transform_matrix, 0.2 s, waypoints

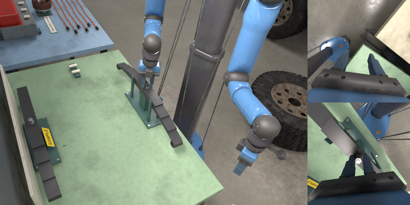R 240 -109 1000, 0 0 -100, -58 82 0, 25. L 350 411 993, 0 1 -100, 100 0 0, 58. Base. Camera 977 365 1775, -61 -35 -71, -59 80 10
right matrix: -0.818 -0.576 0.002 0.240 -0.576 0.818 -0.003 -0.109 -0.001 -0.003 -1.000 1.000; gripper: 0.025
left matrix: -0.002 1.000 -0.004 0.350 1.000 0.002 0.006 0.411 0.006 -0.004 -1.000 0.993; gripper: 0.058
base: 0.000 0.000 0.000

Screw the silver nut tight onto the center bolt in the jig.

right matrix: -0.482 -0.876 -0.005 0.240 -0.876 0.482 -0.003 -0.109 0.005 0.003 -1.000 1.000
left matrix: -0.002 1.000 -0.004 0.350 1.000 0.002 0.006 0.411 0.006 -0.004 -1.000 0.992
